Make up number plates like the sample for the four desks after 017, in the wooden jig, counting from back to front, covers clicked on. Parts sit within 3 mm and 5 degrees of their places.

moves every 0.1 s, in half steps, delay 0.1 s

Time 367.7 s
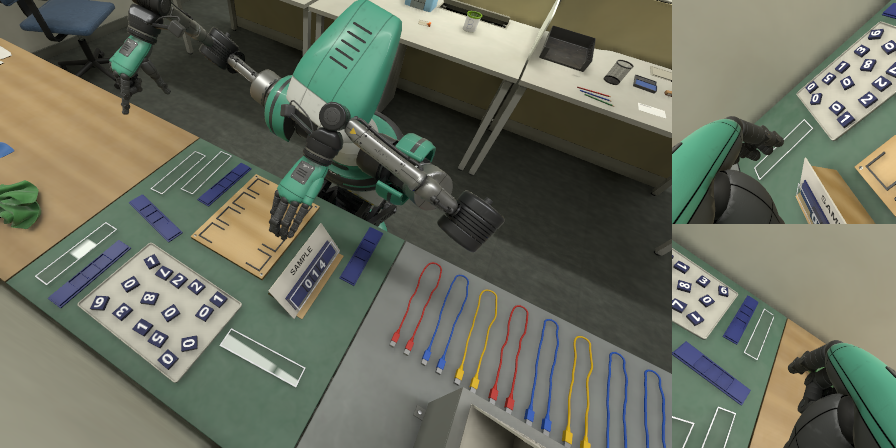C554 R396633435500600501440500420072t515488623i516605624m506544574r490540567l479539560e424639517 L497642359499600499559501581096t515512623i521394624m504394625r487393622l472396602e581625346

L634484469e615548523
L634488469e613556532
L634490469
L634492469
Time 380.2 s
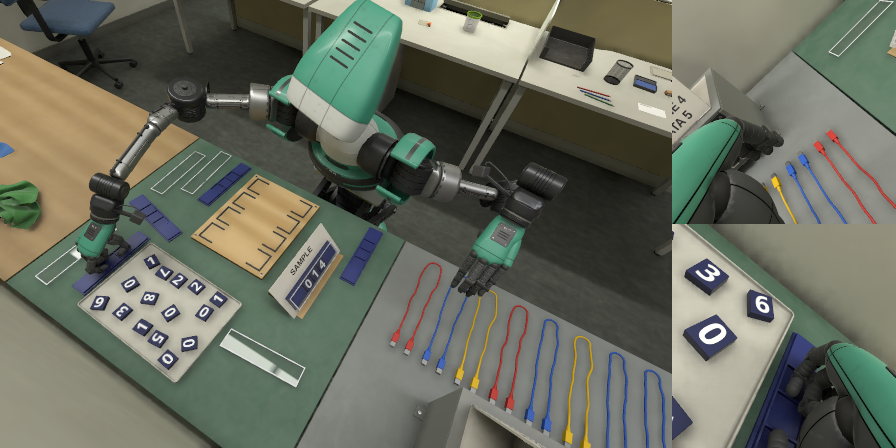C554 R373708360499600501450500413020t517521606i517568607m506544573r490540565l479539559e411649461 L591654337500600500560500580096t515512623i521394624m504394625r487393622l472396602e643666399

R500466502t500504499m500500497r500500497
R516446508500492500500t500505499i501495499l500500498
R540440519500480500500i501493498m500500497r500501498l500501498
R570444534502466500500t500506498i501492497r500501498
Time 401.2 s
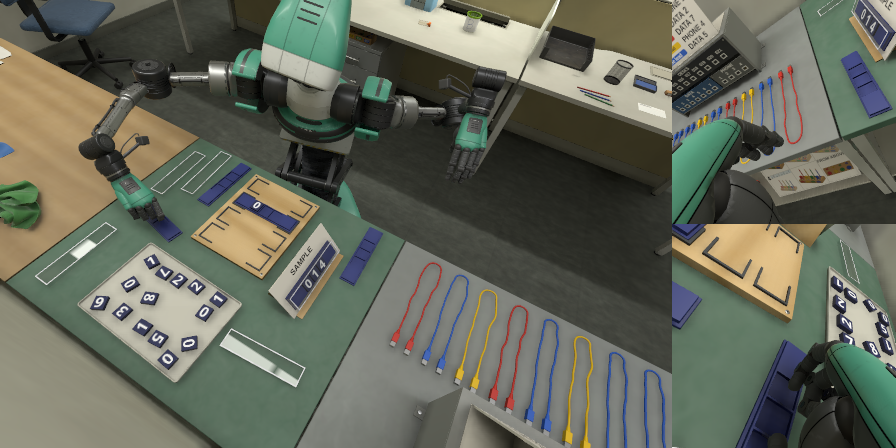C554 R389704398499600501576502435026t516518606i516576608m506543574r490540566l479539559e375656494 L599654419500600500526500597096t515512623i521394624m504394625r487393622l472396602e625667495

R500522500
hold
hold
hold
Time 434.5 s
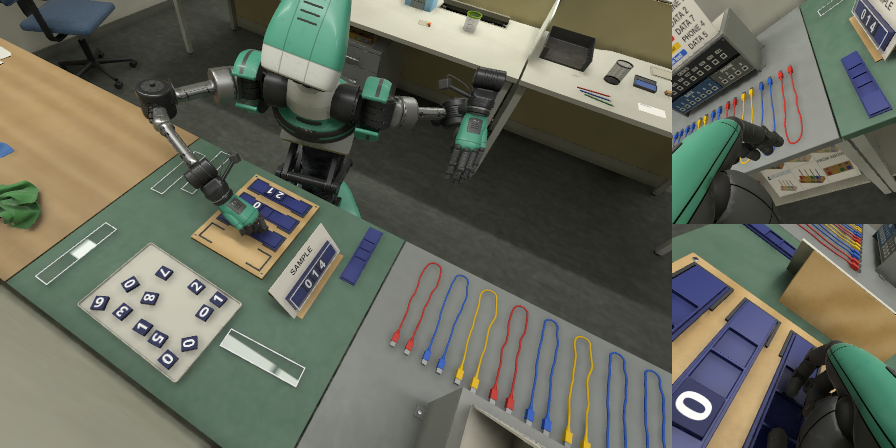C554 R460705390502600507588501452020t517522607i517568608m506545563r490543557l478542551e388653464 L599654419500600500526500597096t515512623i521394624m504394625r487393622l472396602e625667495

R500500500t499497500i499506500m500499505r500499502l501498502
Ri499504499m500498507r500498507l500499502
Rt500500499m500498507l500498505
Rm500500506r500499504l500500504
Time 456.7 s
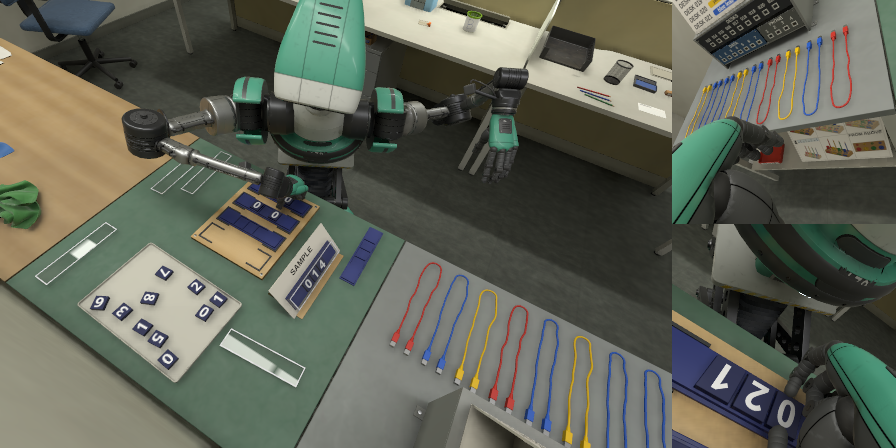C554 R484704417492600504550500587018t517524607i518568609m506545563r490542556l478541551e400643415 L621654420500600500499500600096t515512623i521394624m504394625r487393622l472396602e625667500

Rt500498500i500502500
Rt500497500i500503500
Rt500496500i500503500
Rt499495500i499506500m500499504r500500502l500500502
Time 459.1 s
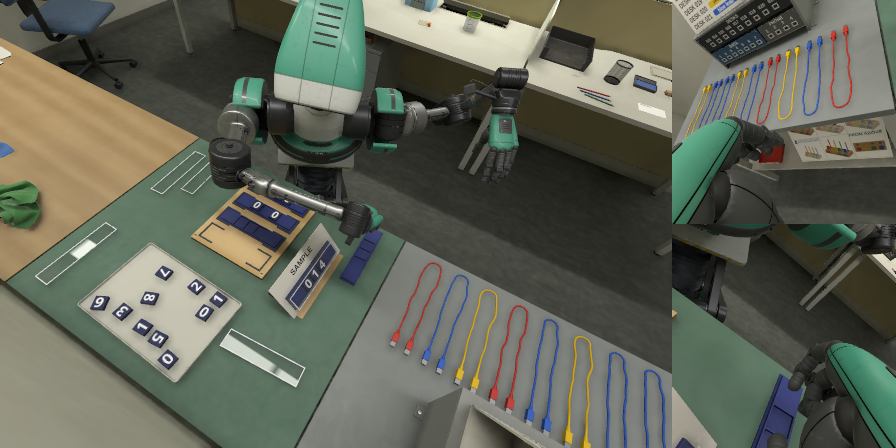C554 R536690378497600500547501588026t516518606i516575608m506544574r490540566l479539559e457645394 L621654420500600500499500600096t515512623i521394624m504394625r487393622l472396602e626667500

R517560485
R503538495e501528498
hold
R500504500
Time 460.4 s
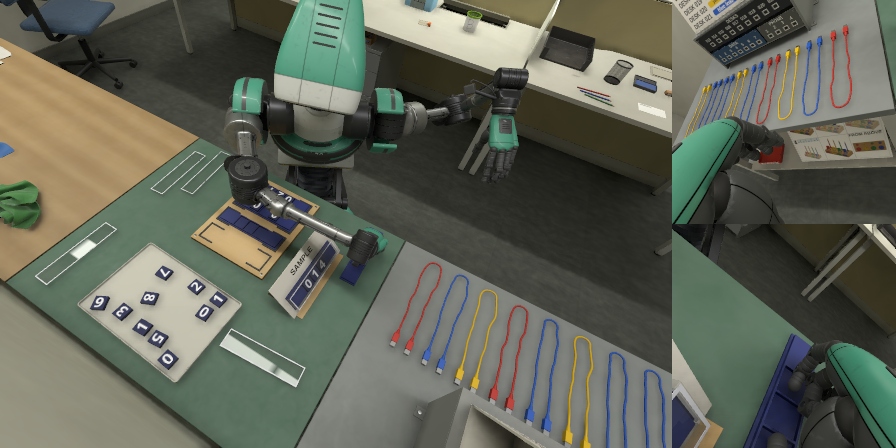C554 R541708374498600499547502588026t516518606i516575608m506544574r490540566l479539559e464657393 L621654420500600500499500600096t515512623i521394624m504394625r487393622l472396602e626667500

hold
hold
Rt500504500i500495500
hold
Ri501495500
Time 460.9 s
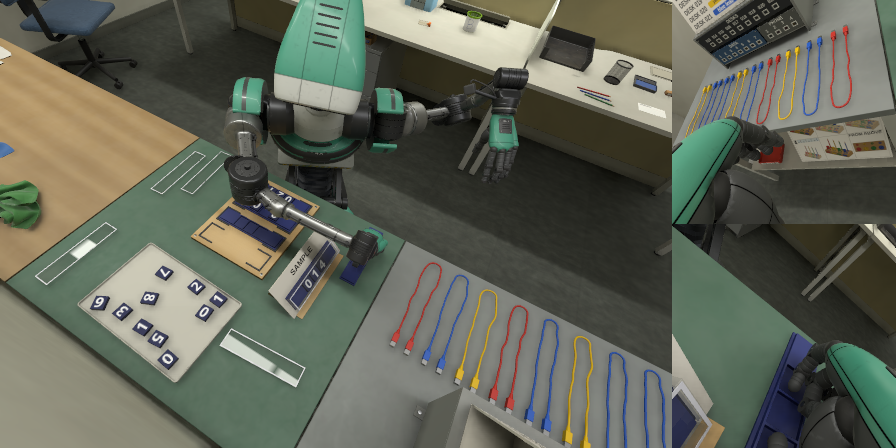C554 R541708374498600499547502588024t516520606i516573608m506544574r490540566l479539559e463657393 L621654420500600500499500600096t515512623i521394624m504394625r487393622l472396602e626667500

Rt501502500i501495500
Rt501502500i501495500
Rt500497500i500498500
Rt500501499i500497498
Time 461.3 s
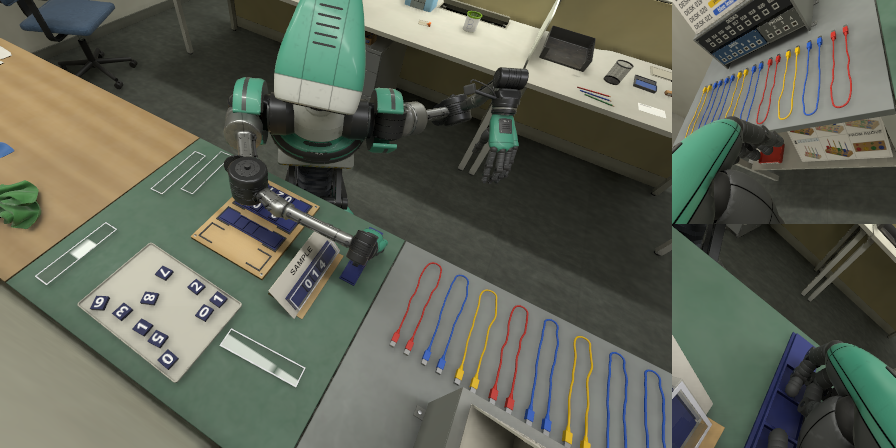C554 R542708374498600499547502588019t517522607i517568608m506544574r490540566l479539559e463657393 L621654420500600500499500600096t515512623i521394624m504394625r487393622l472396602e626667500

Rt500505498i501495497m500500497r500500497l500500498
Rt500509498i501492496
Rm500500497r500500497l501500497
R500488500t501508497i502489496m500500497r500500497
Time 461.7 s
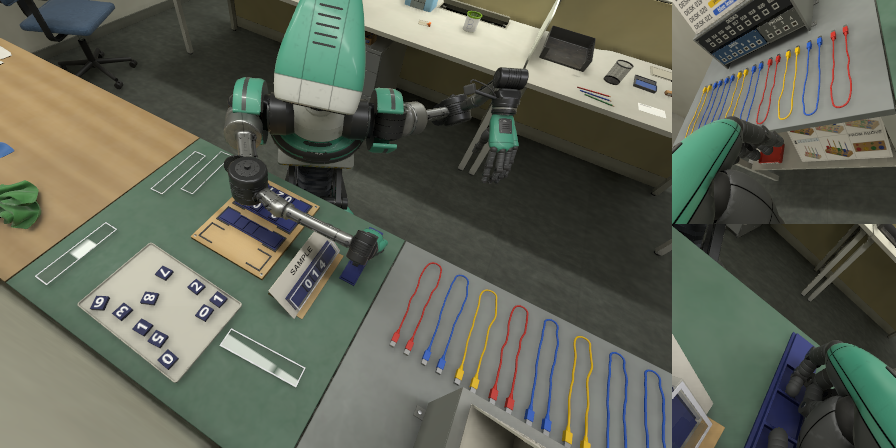C554 R541708373498600499547502588019t517522607i517569607m506544571r490540563l479539557e463657393 L621654420500600500499500600096t515512623i521394624m504394625r487393622l472396602e626667500

R500468500m500500497l501501498
R498442500500502498500t500508497m500500497r500500497l500500498
R492418502500504500500e488458503
R469404501500514500500m500500497r500501497l500500498e459448500
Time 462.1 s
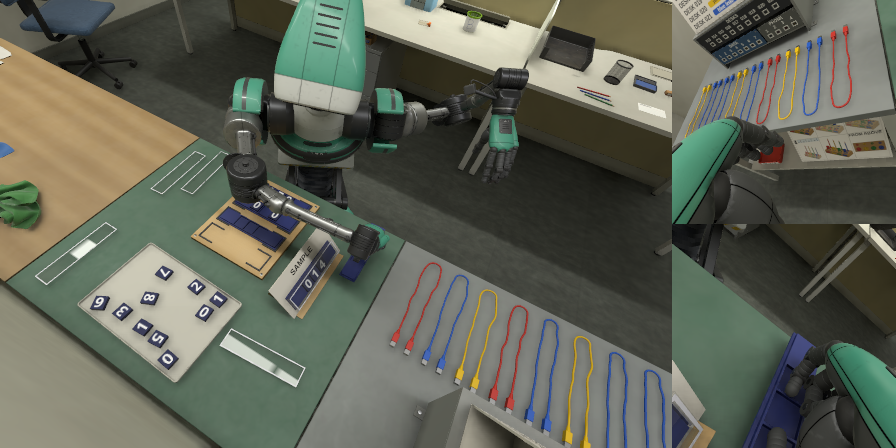C554 R541701373499600498548502588019t517522607i518568608m506544568r490540560l479540555e463655393 L621654420500600500499500600096t515512623i521394624m504394625r487393622l472396602e626667500

R436396501500530500500e409446500
R403408501502548500500m500500497r500501498l500501498e361454506
R383424500504558499500
R372448501504562499500
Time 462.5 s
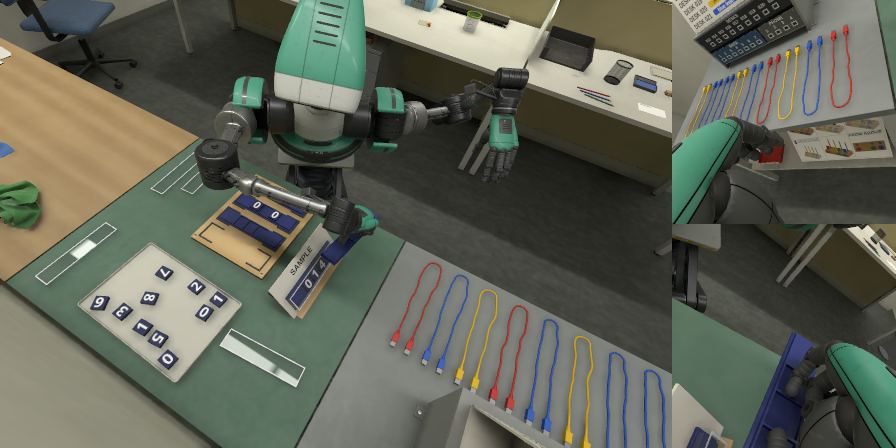C554 R528682374499600498567502574019t517522607i518568608m506544565r490541558l478540552e447645394 L621654420500600500499500600096t515512623i521394624m504394625r487393622l472396602e625666501

R369472502504566499500m500501499r500501499l500501499e336488555
R367492502502568501500e345496572
R367500502504568501500e360500584
R367500502504568501500t500509496m500501499r500501499e373510595
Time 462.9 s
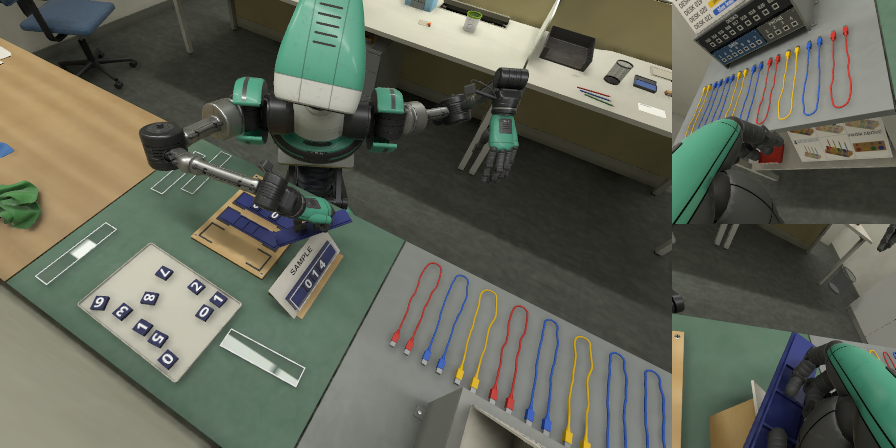C554 R502677374499600500593501537019t517522607i518568608m506545563r490542557l478541551e415642404 L621654420500600500499500600096t515512623i521394624m504394625r487393622l472396602e625667500

R366500500504568501500e386512607
R367500502502566501500e400516613
R367504502502566501500
R372526501502564501500
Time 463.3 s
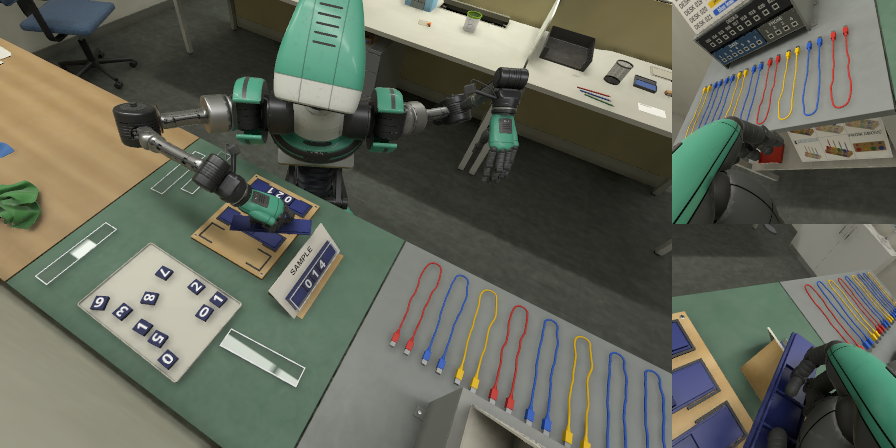C554 R475677375501600502600499491020t517522607i518568608m506545562r490543556l478542551e391644425 L621654420500600500499500600096t515512623i521394624m504394625r487393622l472396602e625667500

R383558500504560501500
R407584500504546501500
R438592501502530501500
R467582500500516502500
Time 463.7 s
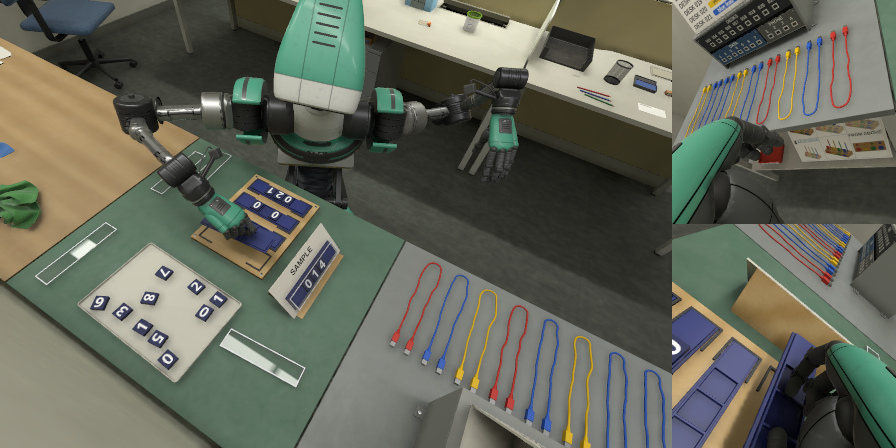C554 R454689375502600504589500455020t517522607i518568608m506545562r490543556l478542551e380653446 L621653420500600500499500600096t515512623i521394624m504394625r487393622l472396602e626667500

R485564499
R496538499499502502500
R500516500
hold
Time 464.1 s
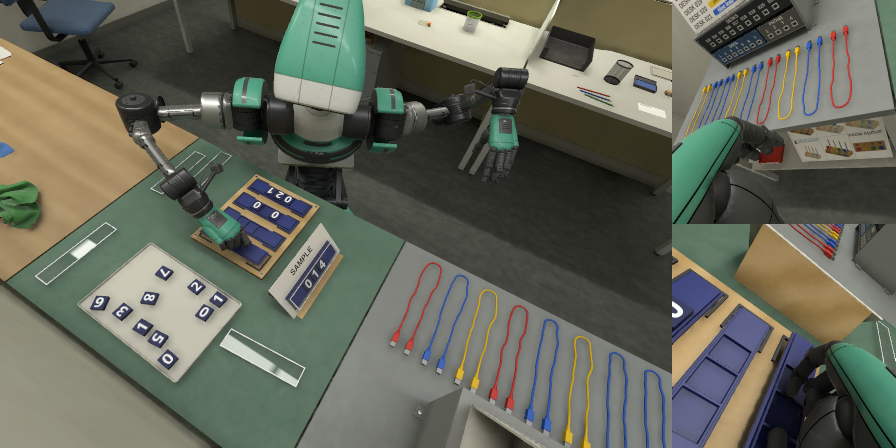C554 R451701375501600503587500451020t517522607i518568608m506545562r490543556l478542551e379656450 L621653420500600500499500600096t515512623i521394624m504394625r487393622l472396602e626667500

hold
R500504498489500507500
R501508496478500512500
R501510498480500509500
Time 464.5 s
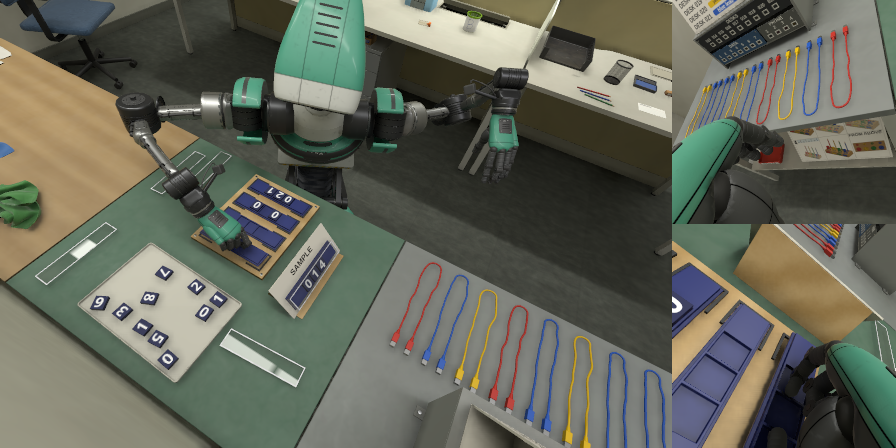C554 R451702374499600499587501451020t517522607i518568608m506545562r490543556l478542551e379656451 L621654420500600500499500600096t515512623i521394624m504394625r487393622l472396602e626667500

R500510502
R497508503
R497504505500500502500
R501502506503500503500
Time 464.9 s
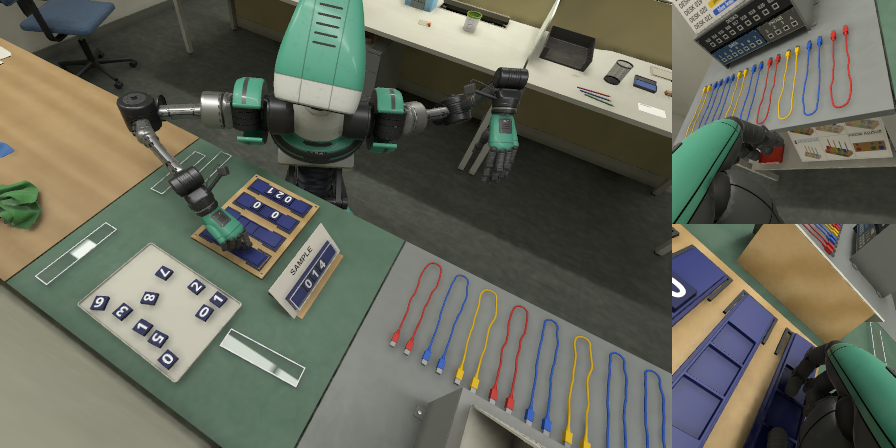C554 R451703374496600492587500451020t517522607i518568608m506545562r490543556l478542551e378657453 L621654420500600500499500600096t515512623i521394624m504394625r487393622l472396602e626667500

R506502509505500503500
R503504503512500497500
R500504498518500489500
R500504498516500490500
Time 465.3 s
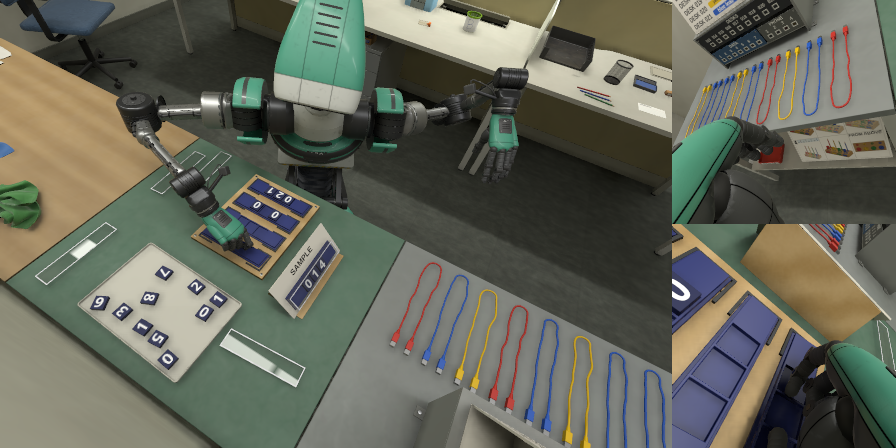C554 R451704375496600498587502451019t517523607i518569608m506545562r490543556l478542551e378657452 L621653420500600500499500600096t515512623i521394624m504394625r487393622l472396602e626667500

hold
R500500500
hold
Ri501490497
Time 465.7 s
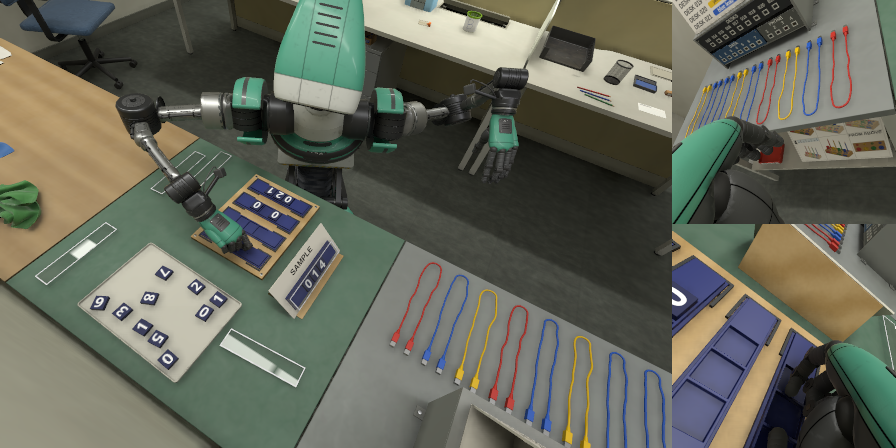C554 R451705375500600503587502451019t517523607i518569608m506545562r490543556l478542551e379657450 L621653420500600500499500600096t515512623i521394624m504394625r487393622l472396602e626667500

hold
Rt500506497i501492497
Rt500502499i500497499
Rt500499500i500501500
Rt500498500
Rt500497500i500502500
Rt500497500i500503500
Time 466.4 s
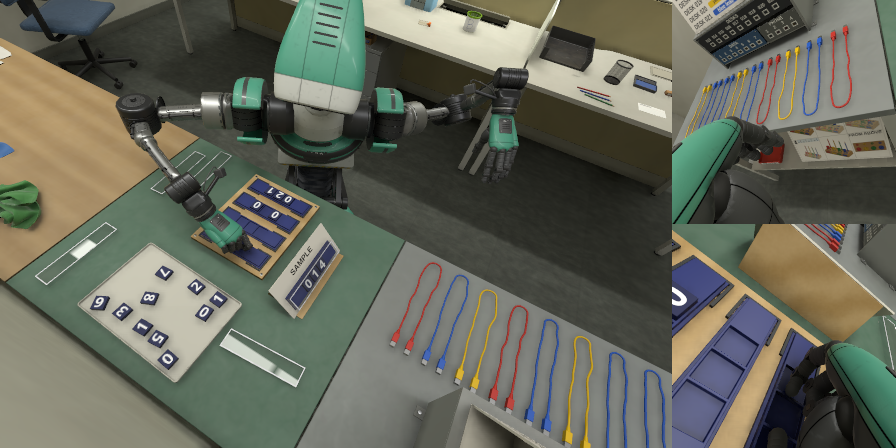C554 R451705375500600503587502451021t517522607i517569608m506545562r490543556l478542551e379657450 L621654420500600500499500600096t515512623i521394624m504394625r487393622l472396602e626667500

Rt500497500i500505500m500499504r500498502l500499502
Rt500499499i499504499m500498507r500498506l500499503
Rm500498507r500500505
Rm500499507r500499503l501499505
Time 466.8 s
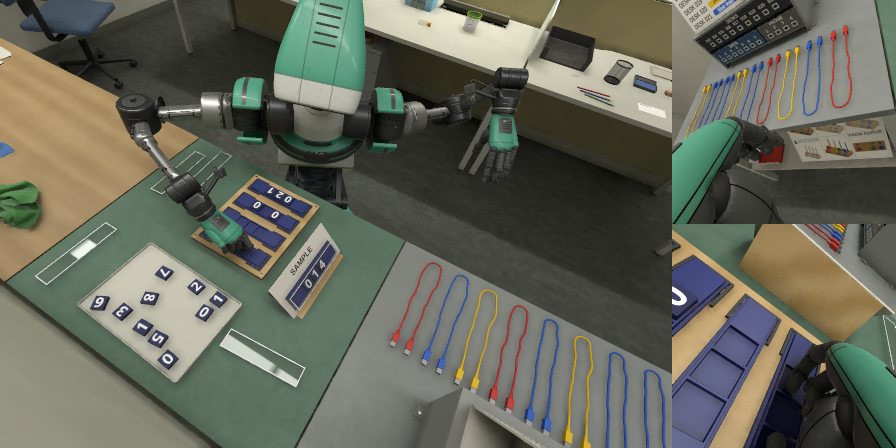C554 R451705375499600503587502451026t517518607i517574608m506544566r490541558l478541553e379657450 L621654420500600500499500600096t515512623i521394624m504394625r487393622l472396602e626667500

R500496500m500500505r500500502
R500482500r500500502l501499504
R499464496500502500500r500500502
R492454475500516502500m500500501r500500502
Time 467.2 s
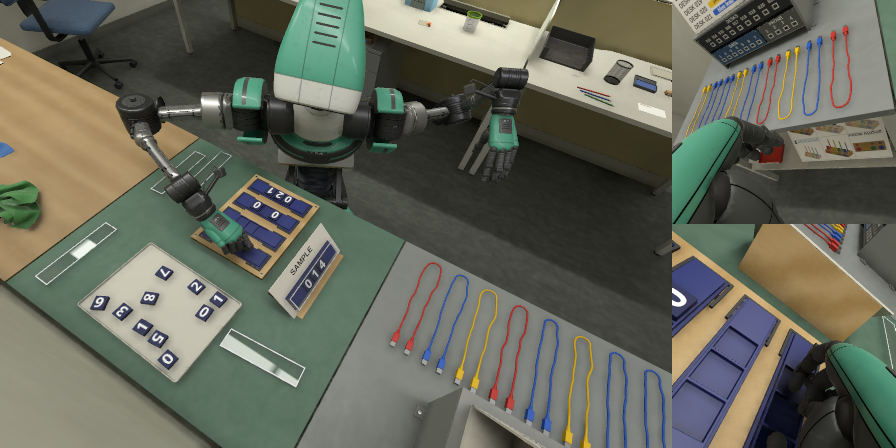C554 R451704375499600503587502451025t517519606i516574607m506543573r490541562l479540558e379657450 L621654420500600500499500600096t515512623i521394624m504394625r487393622l472396602e626667500

R483454447500532502500r500500502l500500501e506482474
R472464414500552502500r500500502e511476462
R467474393500564502500
R463484384500570502500
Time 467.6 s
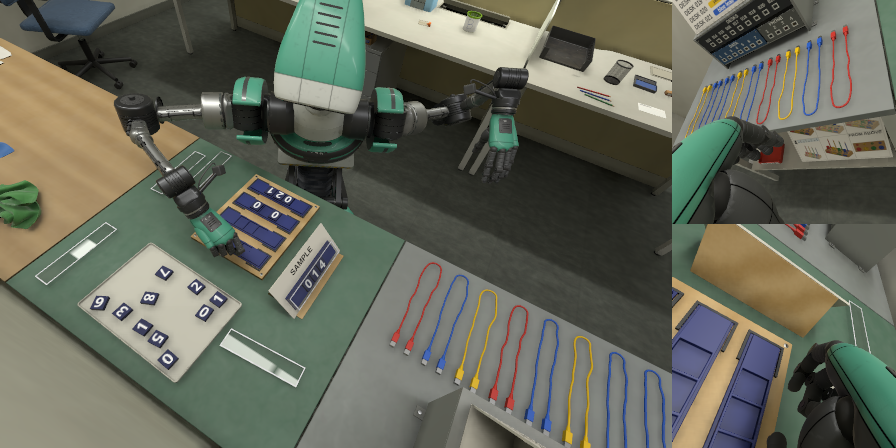C554 R448695365499600503575503434025t517519606i516574607m506543574r490541565l479539559e380654446 L621653420500600500499500600096t515512623i521394624m504394625r487393622l472396602e625667500

R462490382499572502500
R462496382497574503500e531478435
R464500381497574503500e540472430
R464504381497574503500
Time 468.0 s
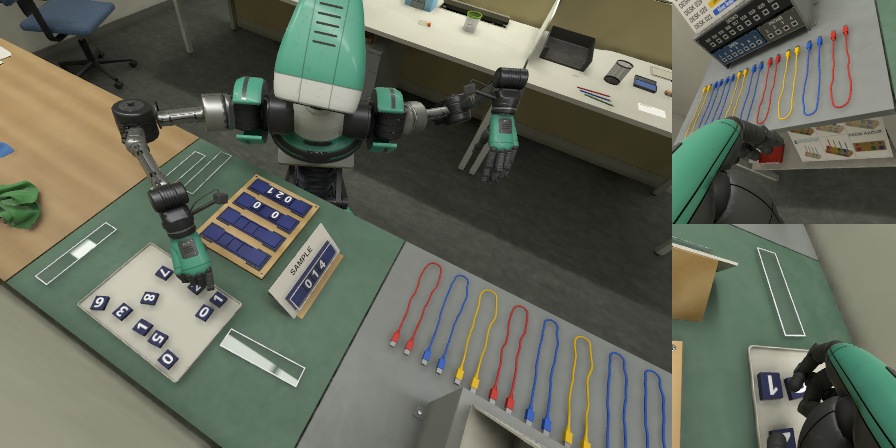C554 R441693342499600504535504407025t517519606i516575607m506543574r490541566l479539559e385650433 L621653420500600500499500600096t515512623i521394624m504394625r487393622l472396602e625667500

R464506381497574503500
R462516382497574503500
R463520384497572503500
R467526393495564503500e590502416
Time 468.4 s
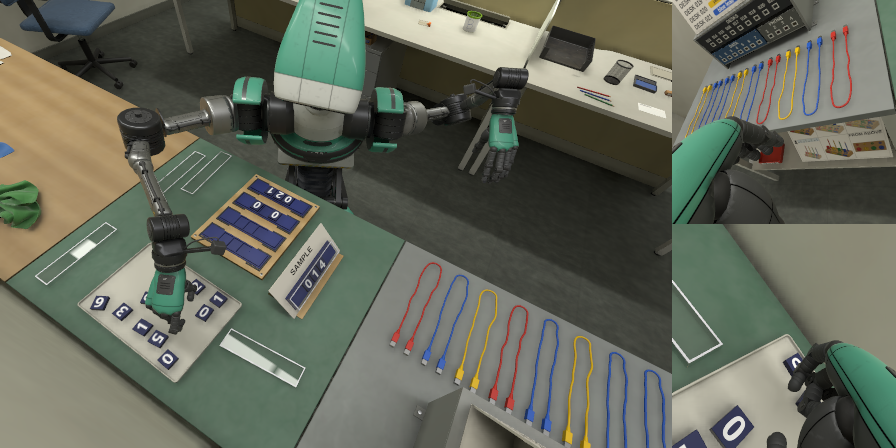C554 R433694318500600503486503401025t517519606i516575607m506543574r490541566l479539559e397646417 L621653420500600500499500600096t515512623i521394624m504394625r487393622l472396602e625667500

R473530410495556503500e591508428
R480526435497542503500
R488522460499528502500
R493516481
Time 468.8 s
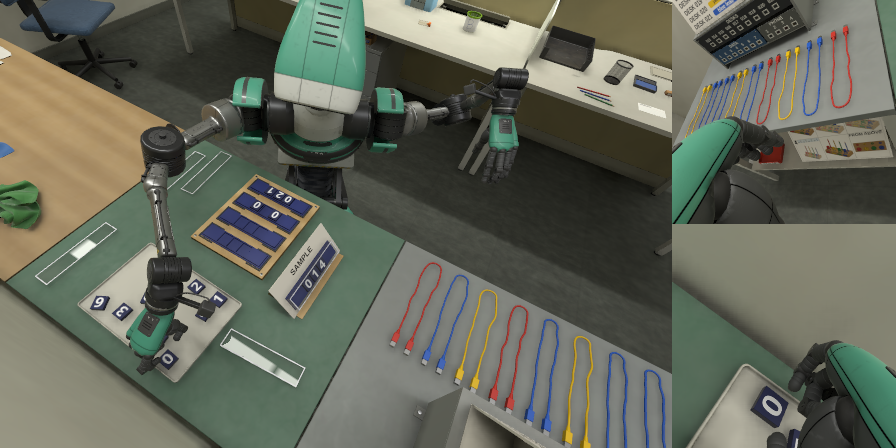C554 R427698300499600501449500414025t517519606i516575607m506543574r490541566l479539559e414647403 L621653420500600500499500600096t515512623i521394624m504394625r487393622l472396602e625666501

R498508492499504502500
hold
R500500502
hold
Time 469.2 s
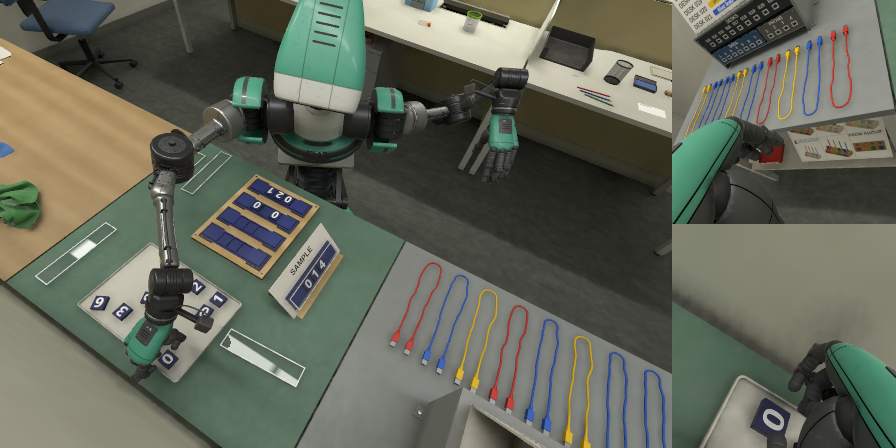C554 R427700297498600500444499417025t517519606i516575607m506543574r490541566l479539559e418649401 L621654420500600500499500600096t515512623i521394624m504394625r487393622l472396602e625666501

hold
R500518500
R500532500500498500500
R500534500
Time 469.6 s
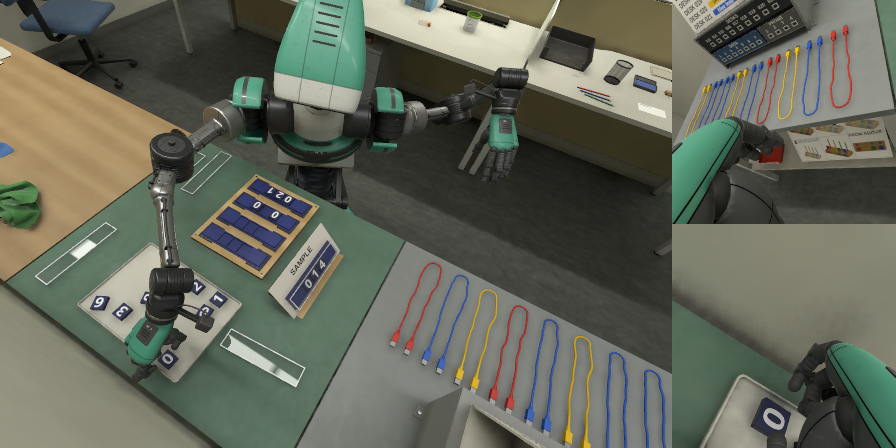C554 R427701297498600500445499417025t517519606i516575607m506543574r490541566l479539559e418649401 L621653420500600500499500600096t515512623i521394624m504394625r487393622l472396602e625666501

R500520500
hold
hold
hold
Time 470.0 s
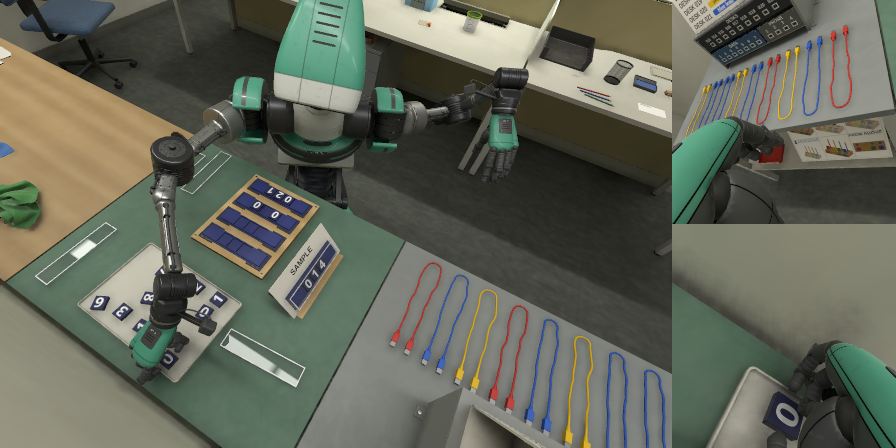C554 R427706297498600500445499416025t517519606i516574607m506543574r490541566l479539559e417651401 L621654420500600500499500600096t515512623i521394624m504394625r487393622l472396602e625666501

R500502500
hold
Rt500505500i500496501
hold
Ri500496501
Ri500495500
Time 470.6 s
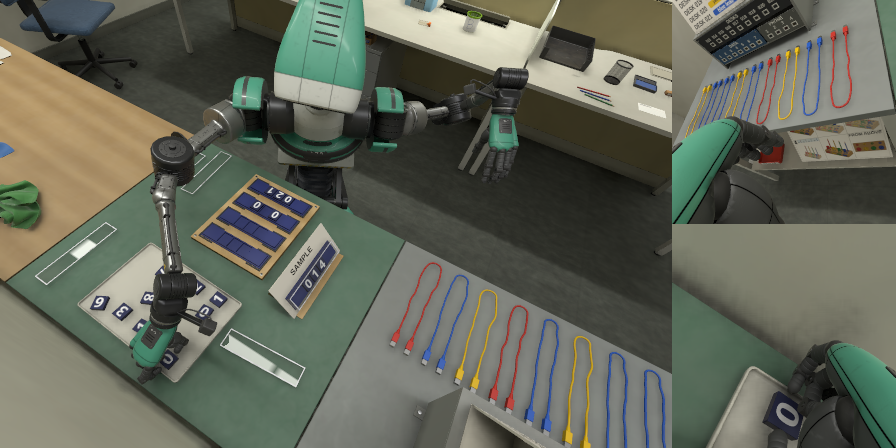C554 R427706297498600500445499416020t517522606i517572607m506543574r490541566l479539559e418651401 L621654420500600500499500600096t515512623i521394624m504394625r487393622l472396602e625666501

hold
Rt501502500i501495500
Rt501503500i501495500
Rt500503500
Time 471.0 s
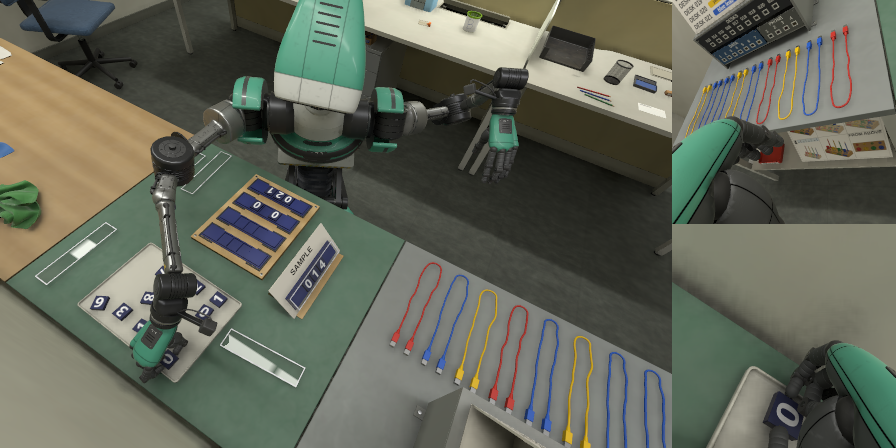C554 R427706297498600500445499416016t517524606i517567607m506543574r490541566l479539559e418651401 L621654420500600500499500600096t515512623i521394624m504394625r487393622l472396602e625666501

Rt500500499i500499499
Rt500503498i500497498m500500498r500500498l500500498
R500490500m500500497r500500497
R500470500t500505499i501495499m500500497l501500497
R505452513498494500500i501493498m500500497r500500497
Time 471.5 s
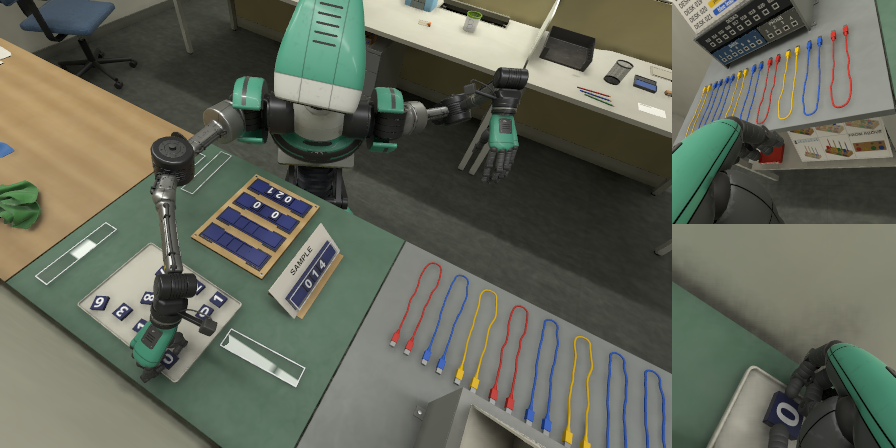C554 R427706297498600500445499416014t517526606i517566607m506543573r490541564l478539558e418651401 L621654420500600500499500600096t515512623i521394624m504394625r487393622l472396602e625666501

R515444537498480499500t500505498i501492497m500500497r500500497l501501498e450466533
R530446569498464499500t500507498i501491497m500500497l500500498
R543456597498450499500t500507497m500500497r500500497l500500498
R551470613498440499500
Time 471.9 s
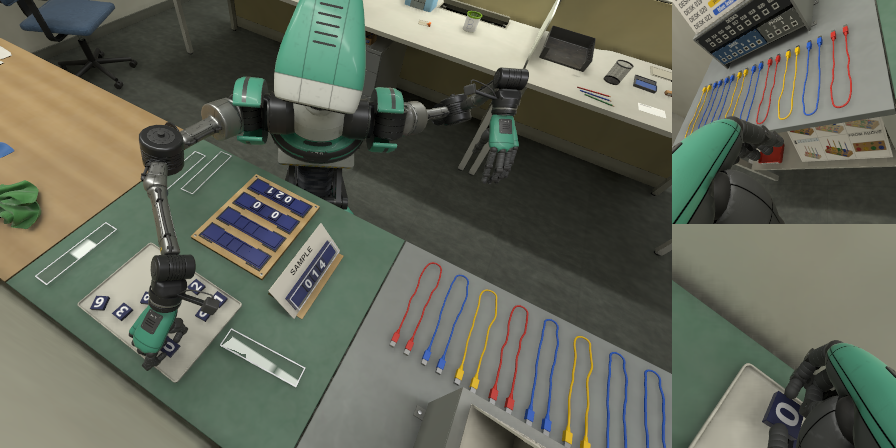C554 R430696304498600499456498410014t517526607i517566608m506543569r490541561l479540555e409646407 L621654420500600500499500600096t515512623i521394624m504394625r487393622l472396602e625666501

R553480621497436497500m500500497r500501497l500501498e415502587
R553486621497436497500
R555492622498436499500i502491496m500500497r499501498l500501498
R555496622498434499500
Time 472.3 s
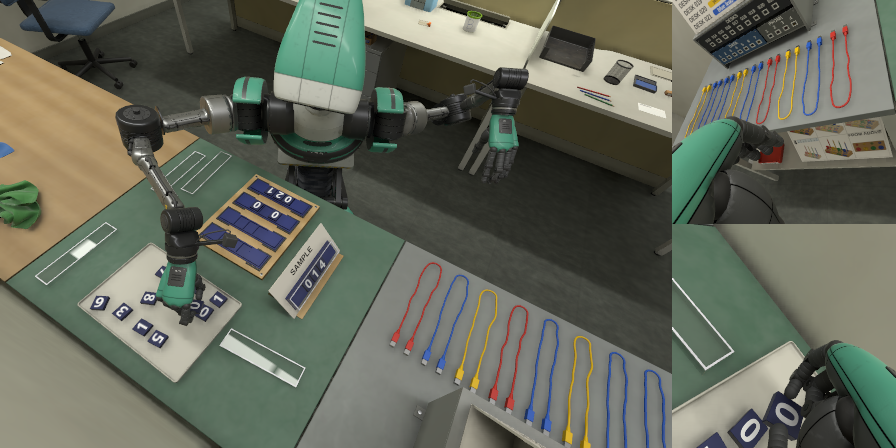C554 R440692327500600496496496400014t517526607i517566608m506543565r491541558l479540553e392646424 L621654420500600500499500600096t515512623i521394624m504394625r487393622l472396602e625667500

R555500622498434499500
R555504620498436499500m500501499r500501499l500501499
R555506620496436499500
R555512620496436499500
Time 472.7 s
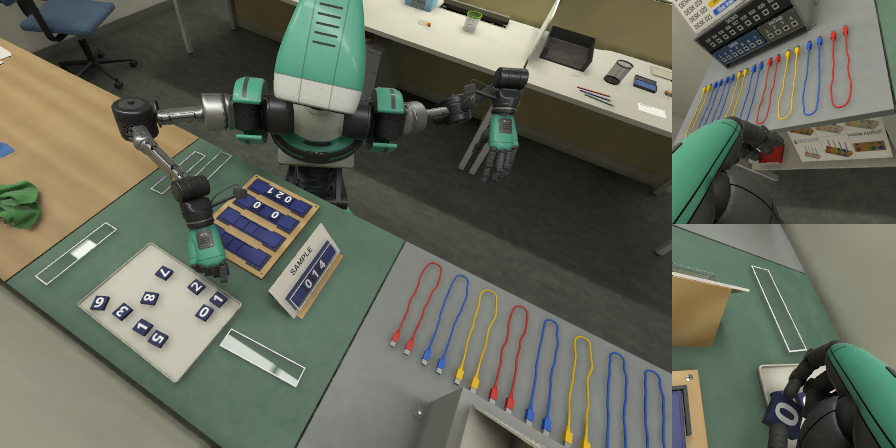C554 R451692351502600494539494408014t517526607i518566609m507544563r490542556l478541552e383651438 L621653420500600500499500600096t515512623i521394624m504394625r487393622l472396602e626667500

R555516620496436499500
R551522613498440499500
R545526600498446499500
R536526578498456499500
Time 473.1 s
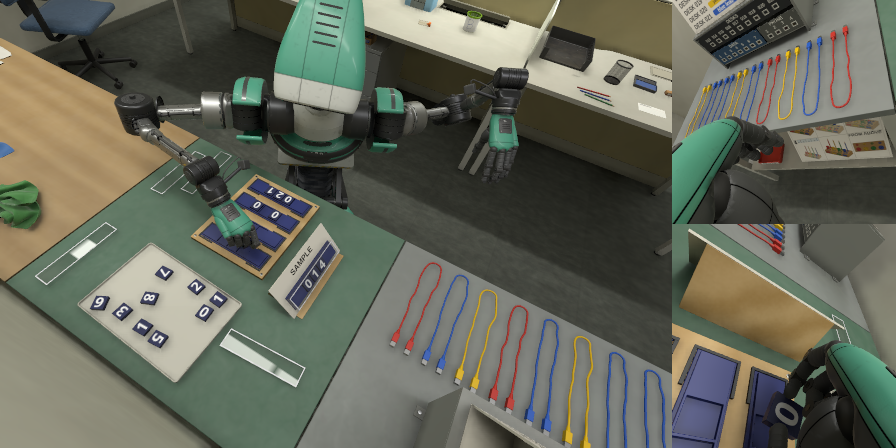C554 R462695374505600492573491432014t517526607i518566609m506544563r490542556l478542551e379655450 L621653420500600500499500600096t515512623i521394624m504394625r487393622l472396602e626667500

R526524553498470499500
R514518530500482500500
R505510513
hold
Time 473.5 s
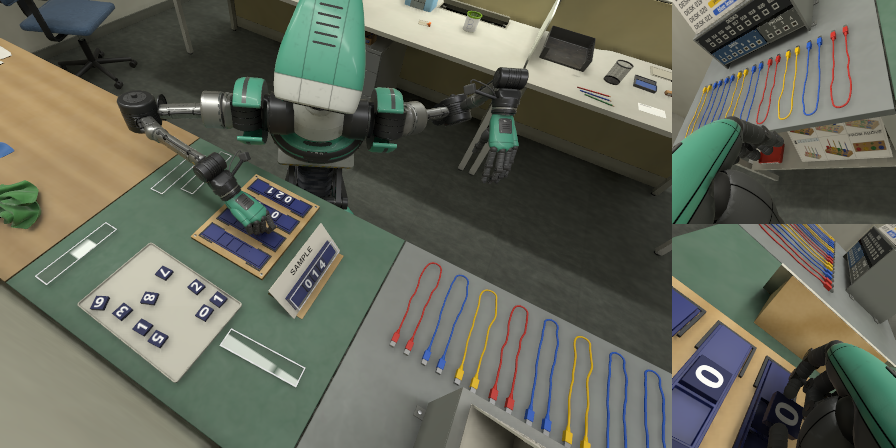C554 R468700386507599492587490451014t517526607i518566609m506544563r490542556l478542551e378657454 L621654420500600500499500600096t515512623i521394624m504394625r487393622l472396602e626667500

hold
R500500500
hold
R500504500496500501500
R500508500492498502500
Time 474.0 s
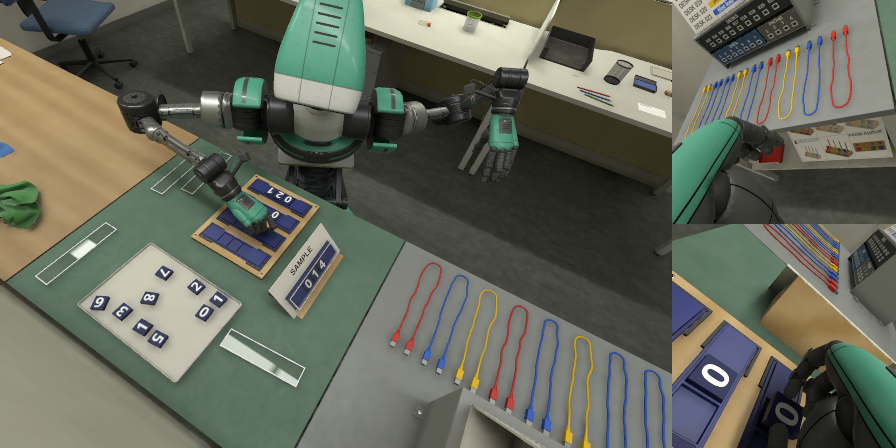C554 R468700386507599492587490452014t517526607i518566609m506544563r490542556l478542551e378657454 L621654420500600500499500600096t515512623i521394624m504394625r487393622l472396602e625667500

R500510500
R499510502
R499506504
R498504507504500501500
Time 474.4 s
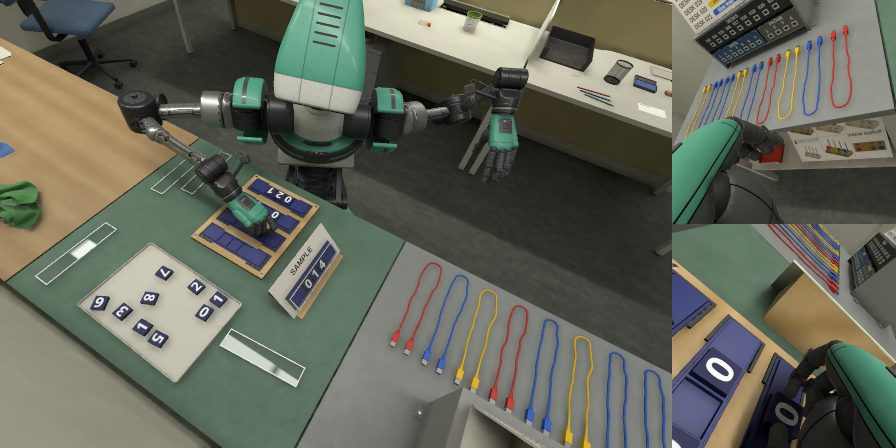C554 R468702386506599489588489453014t517526607i518566609m506544563r490542556l478542551e378658455 L621654420500600500499500600096t515512623i521394624m504394625r487393622l472396602e625667500

R500506502517500504500
R501508496529500507500e508482449
R503508495524500506500
hold
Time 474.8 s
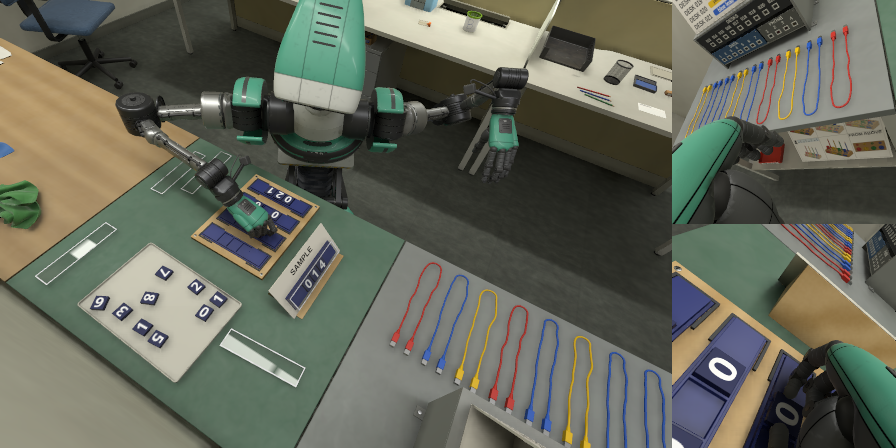C554 R467704387503600502588498452014t517526607i518566609m506544563r490542556l478542551e379656451 L621654420500600500499500600096t515512623i521394624m504394625r487393622l472396602e625667500

hold
Rt500505498i501493497r500501500
Rt500502499i500497499r500501500
Rt500499500i500501500r500499500
Rt500498500r500499500
Rt500497500i500502500
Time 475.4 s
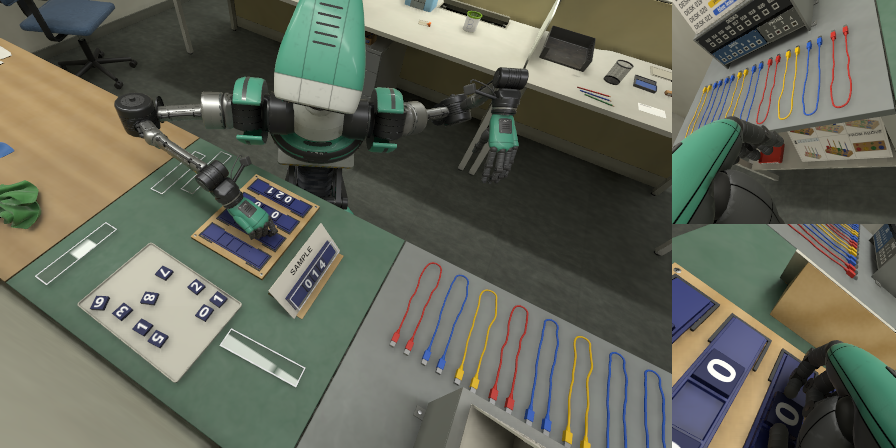C554 R468704387503600504588500452015t517526607i518567608m506544563r490542556l478542551e379655448 L621654420500600500499500600096t515512623i521394624m504394625r487393622l472396602e625667500

Rt500497500i500503500
Rt499495500i499506500m500500502r500500501l500499501
Rt499497500i499506500m500499506r500498503
Rm500498507r500499506l501498505
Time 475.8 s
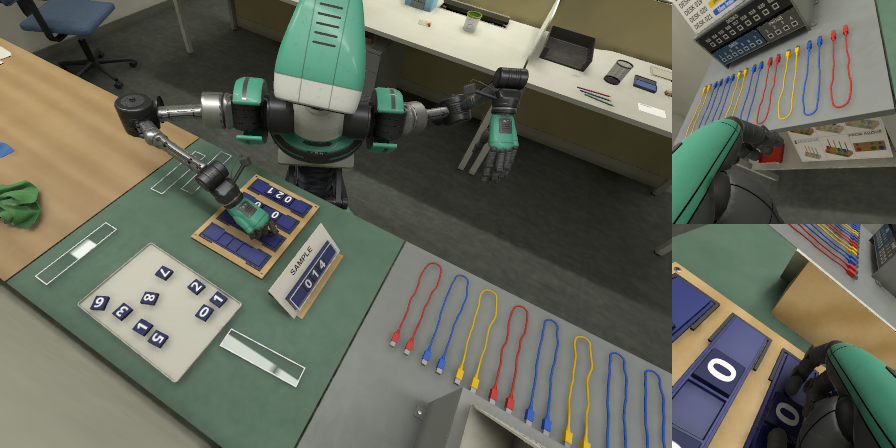C554 R468704387503600504588500452022t517521607i517571608m506544564r490542557l478541552e379655448 L621654420500600500499500600096t515512623i521394624m504394625r487393622l472396602e625667500

Ri499502499m500499507r500499504l501499504
R500496500m500500505r500500503
R500480500t500501500i500499500m500501504r500500502l500500502
R497462497500502500500i500499500r500500502
